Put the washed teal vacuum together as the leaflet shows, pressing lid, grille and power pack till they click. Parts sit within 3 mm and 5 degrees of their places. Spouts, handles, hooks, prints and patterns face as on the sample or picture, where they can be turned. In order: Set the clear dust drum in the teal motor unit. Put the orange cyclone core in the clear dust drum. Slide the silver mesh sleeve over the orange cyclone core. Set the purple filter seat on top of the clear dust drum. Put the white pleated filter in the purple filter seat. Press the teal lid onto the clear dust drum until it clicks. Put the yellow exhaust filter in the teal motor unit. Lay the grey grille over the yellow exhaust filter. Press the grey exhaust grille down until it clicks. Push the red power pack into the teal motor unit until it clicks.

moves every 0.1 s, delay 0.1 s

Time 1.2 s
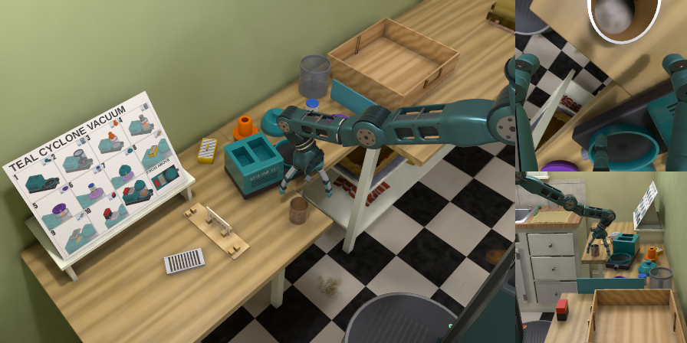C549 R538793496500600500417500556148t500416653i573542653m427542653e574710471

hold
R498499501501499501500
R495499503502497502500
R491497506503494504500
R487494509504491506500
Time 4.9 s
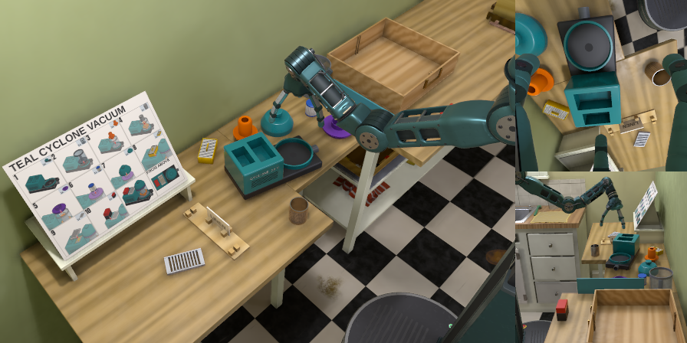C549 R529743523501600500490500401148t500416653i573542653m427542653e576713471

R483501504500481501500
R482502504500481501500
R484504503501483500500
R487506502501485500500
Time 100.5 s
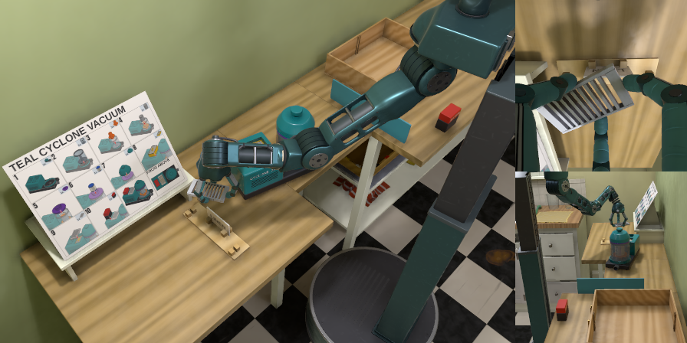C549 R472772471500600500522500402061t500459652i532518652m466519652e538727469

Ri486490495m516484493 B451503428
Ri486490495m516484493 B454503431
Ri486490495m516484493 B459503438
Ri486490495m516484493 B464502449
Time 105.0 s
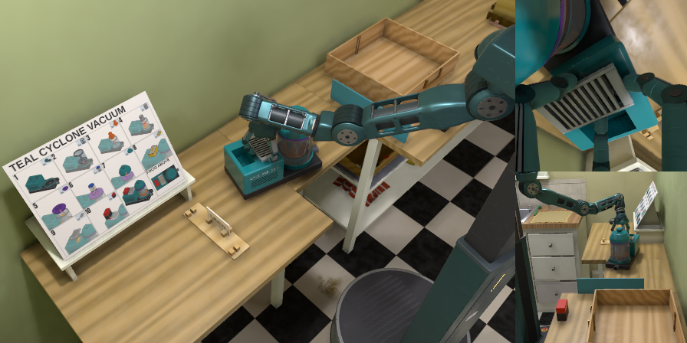C549 R505774512500600500449500414061t500459652i532519652m466519652e560719482

Rt500506499i496497499m506493499
R501499500t500499500i501500500m499500500
hold
Rt500499500i501501500m499501500
Rt500498500i502501500m499501500
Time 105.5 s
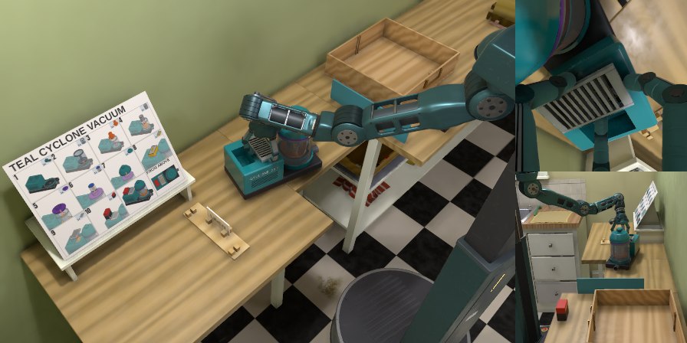C549 R506774512500600500449500414065t500457652i533519652m464521652e561719482

Rt500498500i502501500m498501500
hold
Rt500498500
hold
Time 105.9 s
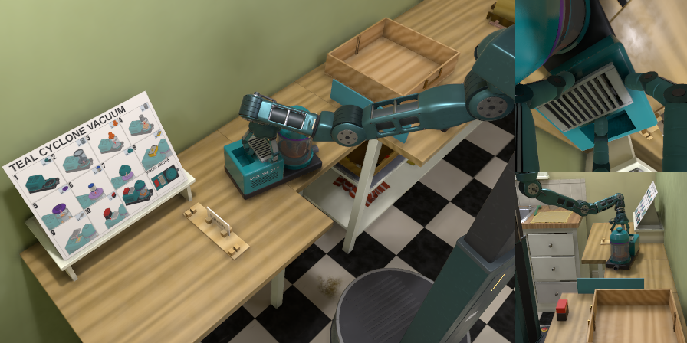C549 R506774512500600500449500414068t500456652i535520652m463521652e561719482

Rt500498499
R500499501
R500498501
R501495500
R501492500
R500492500t500501500
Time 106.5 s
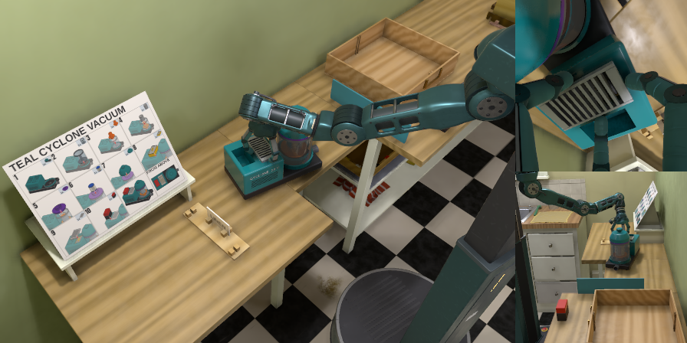C549 R505773512501600500449500414070t500454651i535520652m463522652e561719482

R500493500t500501501i499499500m501499500
R499495501t500506501i494497500m506497500
R498497503t500511501i490494500m510494500
R498498505t500512500i490494500m510494500
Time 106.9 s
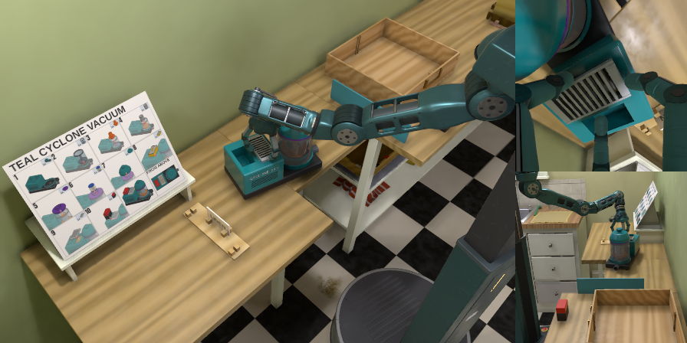C549 R505770512500600500449500414066t500456652i534520652m464521652e560718482

R498500506t500512500i496498500m509495500
R498501505t500505500i497498500m504498500
R498501504t500505500m503498500
R499501502t500503499i495497499m504498499
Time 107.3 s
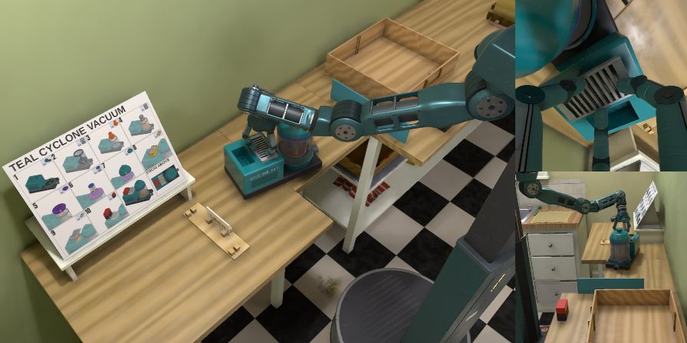C549 R504770514500600500449500414042t500470652i526515652m475515652e559716484

Rt500501500i499500500m501500500
Rt500503499i496498499m504498499
R500500500t500500501i501501501m499500501
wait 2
R500502500
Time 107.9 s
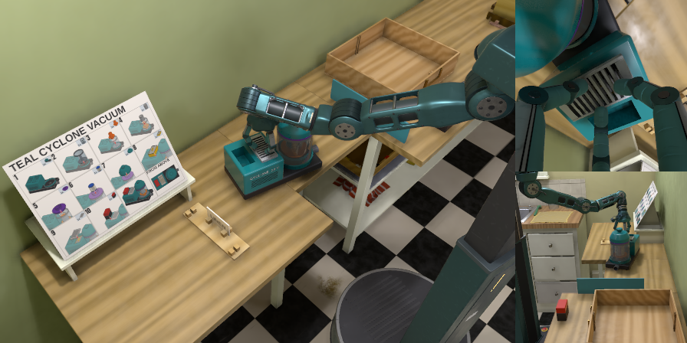C549 R504770515500600500449500414037t500473653i523513652m477513652e559715484

R500504500
R500506500
R500506500
R500509500
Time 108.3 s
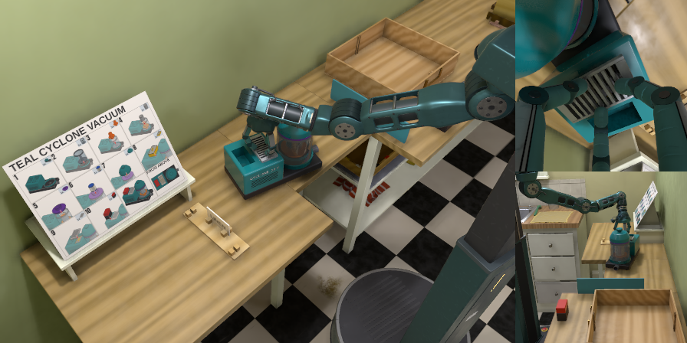C549 R504772515500600500449500414038t500473653i524514653m477513653e559715484

R500512500
R500515500
R500518500t500500499
hold
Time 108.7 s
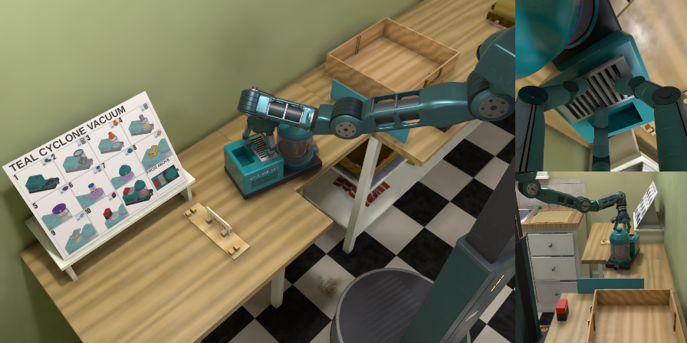C549 R504772515500600501449500414038t500473653i524514652m477513652e558714484

R500518500
Rt500502500i497498500m503498499
Rt500508498i491495497m510494496
R500516500t500510497i488493496m513493495
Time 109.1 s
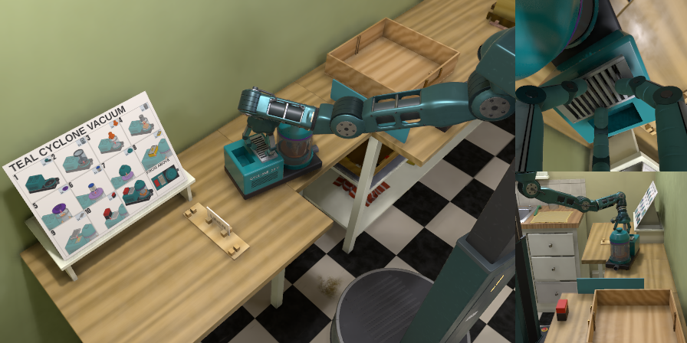C549 R504772515499600500449500414038t500472651i524514651m477513652e558714484

R500509499t500506499i492496498m506496498
R499498497t500497502i503502501m494504502
R499482498499498500500t500491502i509505502m486508504
R500465501499496500500t500494502i507504502m489506503
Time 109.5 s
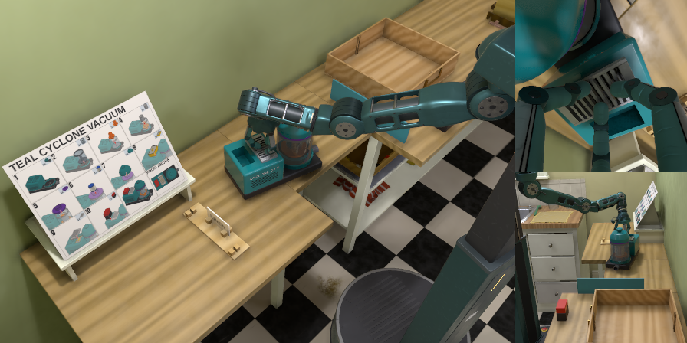C549 R504772515501600500449501414025t500476650i518511650m485509649e559715484

R505456506500495501500t500492501i509505502m490506502
R508455512500494501500t500489501i511506501m489506501
R509460521501494502500t500486500i513507500m487507500
R508463529503495503500
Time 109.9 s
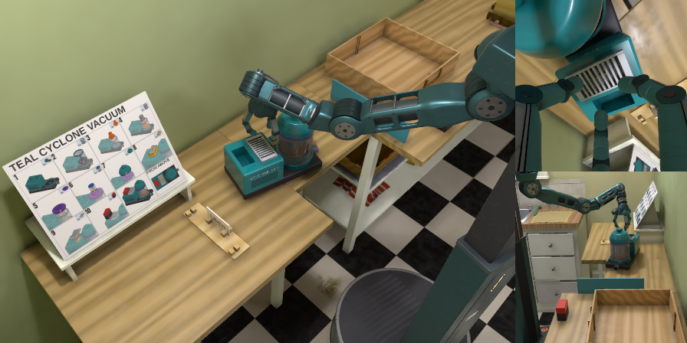C549 R506755517500600500455500411052t500465653i529517653m471517652e559715485

R514469535504496502500i505503500m495503500
R522473538504498502500
R529480540504500501500
R534486540503501500500
